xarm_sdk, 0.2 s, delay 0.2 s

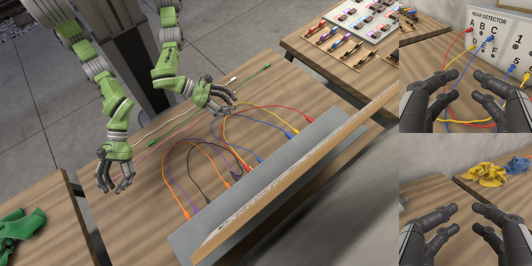R 604 -357 140, 63 -61 -48, -67 -74 7, 20, tips 18 -18 146, 18 18 146, -18 18 147, -18 -18 147. L 598 119 139, 67 60 -45, 68 -73 3, 20, tips 18 18 147, 18 -18 147, -18 -18 147, -18 18 147. Base. Camera 875 -154 710, -40 19 -90, 59 80 -10
right.set_servo_cartesian([603.9, -357.5, 139.9, 171.1, -61.1, -34.3])
right.set_gripper_position(134)
right.move_thumb(18.4, -18.3, 146.1)
right.move_index(18.4, 17.6, 146.4)
right.move_middle(-18.4, 18.2, 146.7)
right.move_ring(-18.4, -18.2, 146.7)
left.set_servo_cartesian([597.5, 119.0, 138.5, 176.3, -63.4, 46.0])
left.set_gripper_position(138)
left.move_thumb(18.4, 18.5, 147.0)
left.move_index(18.4, -18.0, 146.7)
left.move_middle(-18.4, -18.2, 146.9)
left.move_ring(-18.4, 17.9, 146.8)
base.move(0.0, 0.0, 0.0)

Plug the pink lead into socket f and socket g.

right.set_servo_cartesian([561.5, -396.8, 138.4, 174.5, -61.3, -54.0])
right.set_gripper_position(136)
right.move_index(18.4, 17.6, 146.7)
right.move_middle(-18.4, 18.8, 147.0)
right.move_ring(-18.4, -18.8, 146.7)
left.set_servo_cartesian([554.5, 169.9, 138.1, 176.6, -62.1, 63.2])
left.set_gripper_position(136)
left.move_thumb(18.4, 18.4, 147.0)
left.move_index(18.4, -18.7, 146.6)
left.move_middle(-18.4, -17.9, 146.8)
left.move_ring(-18.4, 17.9, 146.9)
base.move(-0.1, 0.0, 0.0)
